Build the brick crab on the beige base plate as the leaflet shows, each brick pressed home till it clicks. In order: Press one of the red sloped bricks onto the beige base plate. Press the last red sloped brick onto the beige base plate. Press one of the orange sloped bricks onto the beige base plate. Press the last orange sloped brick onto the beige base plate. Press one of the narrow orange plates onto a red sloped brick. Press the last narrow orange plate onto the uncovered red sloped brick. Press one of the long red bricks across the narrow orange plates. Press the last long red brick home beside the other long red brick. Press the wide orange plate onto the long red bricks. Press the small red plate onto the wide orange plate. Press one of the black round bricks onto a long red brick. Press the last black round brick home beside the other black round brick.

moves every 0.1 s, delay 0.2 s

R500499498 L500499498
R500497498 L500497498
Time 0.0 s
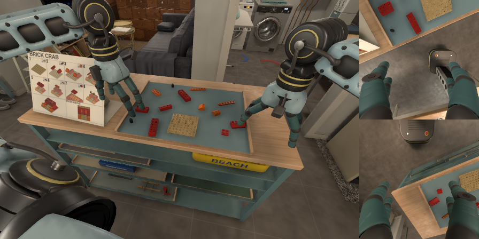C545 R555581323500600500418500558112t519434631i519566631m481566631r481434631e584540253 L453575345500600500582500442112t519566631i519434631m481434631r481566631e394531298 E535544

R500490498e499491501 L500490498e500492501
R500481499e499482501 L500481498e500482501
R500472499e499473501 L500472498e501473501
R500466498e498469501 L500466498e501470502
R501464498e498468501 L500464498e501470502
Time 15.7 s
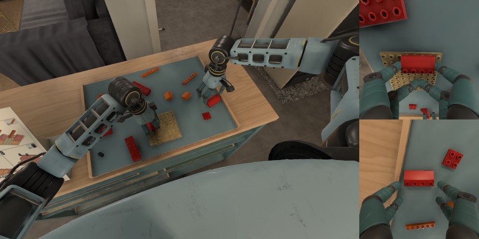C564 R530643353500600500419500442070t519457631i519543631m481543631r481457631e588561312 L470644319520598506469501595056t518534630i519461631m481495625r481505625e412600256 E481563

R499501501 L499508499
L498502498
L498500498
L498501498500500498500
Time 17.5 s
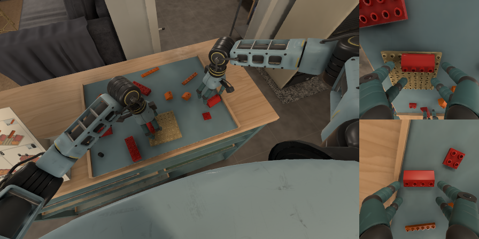C564 R530644352500600500419500442070t519457631i519543631m481543631r481457631e588562311 L470643318521598505469501595093t518552631i519443631m481463631r481537631e412600256 E481563

Lt500489500i500511500m500511500r500489500
Lt500488500i500513500r500489500
Lt500488500i500513500r500489500
Lt500488500i500512500m500512500r500489500
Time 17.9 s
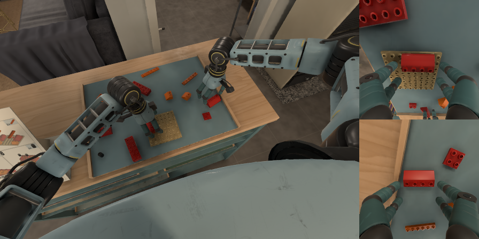C564 R530644352500600500419500442070t519457631i519543631m481543631r481457631e588562311 L470643318521598505469501595076t518544631i519452631m481458631r481542632e412600256 E481563

Lt500488500i500512500m500512500r500488500
Lt500501500i500499500m500512500r500488500
Lm500512500r500487500
Lt500490498i500517498m500513496r500487496
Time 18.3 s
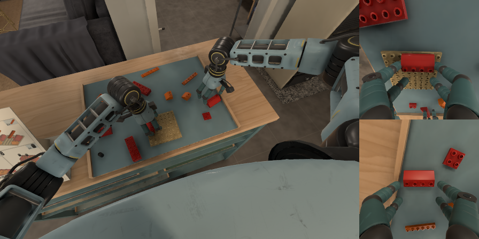C564 R530644352500600500419500442070t519457631i519543631m481543631r481457631e588562311 L470643318521598505469501595059t518534632i519459631m481472631r481529632e412600256 E481563

Lt500476494i500534493m500525489r500475489
Lt500468490i500546485m500533480r500467480
Lm500526484r500474484
Lt500468490i500549483m500518489r500481489
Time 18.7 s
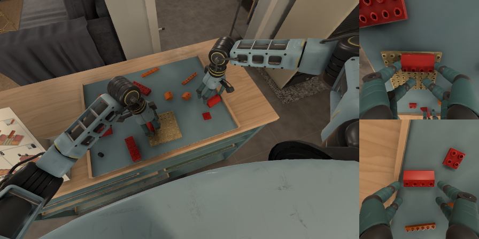C564 R530644352500600500419500442070t519457631i519543631m481543631r481457631e588562311 L470643318521598505469501595057t518534631i519460631m481491626r481510627e412600256 E481563

Li500549482r500482490
Li500548483
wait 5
L500498499
L499498500499500501500
L499498501498500502500
L499500501
L499502500
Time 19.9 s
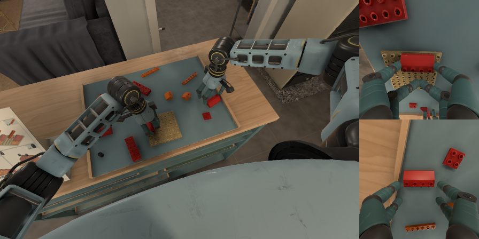C564 R530644352500600500419500442070t519457631i519543631m481543631r481457631e588562311 L470643318520598505469502595057t518533630i519460631m481495625r481505625e412600256 E481563

L500502498
L500501496
L498500497
L497500499
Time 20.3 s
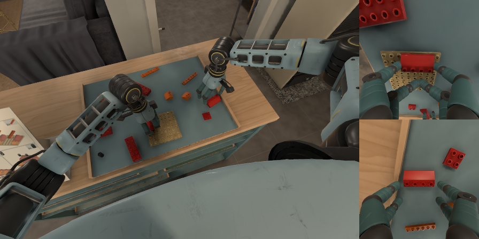C564 R530644352500600500419500442070t519457631i519543631m481543631r481457631e588562311 L470643319519598503469503595057t518533630i519460631m481495625r481505625e412599257 E481563

L497500502
L499500503
L502500502
L503500499500500500500
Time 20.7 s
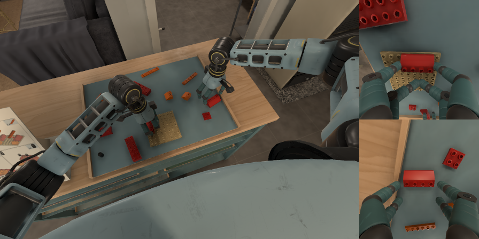C564 R530644352500600500419500442070t519457631i519543631m481543631r481457631e588562311 L470643318519598503469503595057t518533630i519460631m481495625r481505625e412599257 E481563

hold
L500501496
L499505497
L499510498
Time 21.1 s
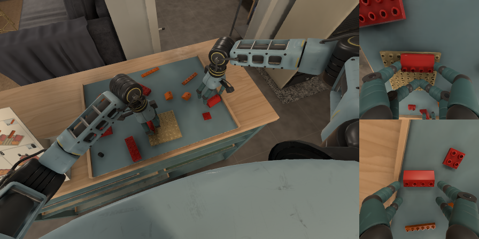C564 R530644352500600500419500442070t519457631i519543631m481543631r481457631e588562311 L470644319519598503469503595057t518533630i519460631m481495625r481505625e413599258 E481563

L499514499
L499517499
L499516499
L499513498
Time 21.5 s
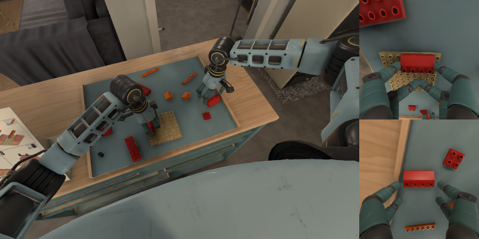C564 R530644353500600500419500442070t519457631i519543631m481543631r481457631e588562312 L470644319519598504469502595057t518533630i519460631m481495625r481505625e413599258 E481563

L499506498
L499499498
L498498498
L498498498
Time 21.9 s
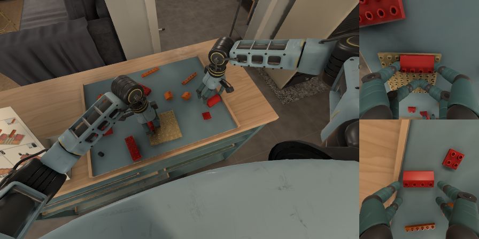C564 R530644353500600500419500442070t519457631i519543631m481543631r481457631e588562312 L470645320518598503469503595056t518532630i519459631m481495625r481505625e413599259 E481563

hold
hold
hold
L500499499500500500500
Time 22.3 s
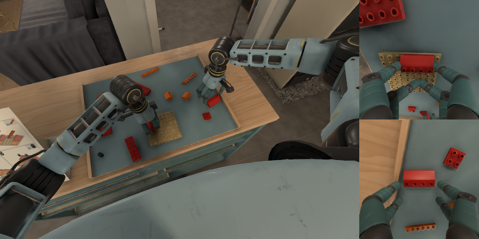C564 R530644352500600500419500442070t519457631i519543631m481543631r481457631e588561311 L470644319518598503469503595057t518532630i519459631m481495625r481505625e413599257 E481563

Rt500505500i500495500m500495500r500505500 Lt500484497i500527496m500509495r500491495
R500500499 L500498499t499500500i500501500m500499500r500499500
Rt500505500 Lt500502500i500498500m500498500r500502500
Rt500505500i500495500m500495500r500505500 Lt500504500i500496500m500496500r500504500
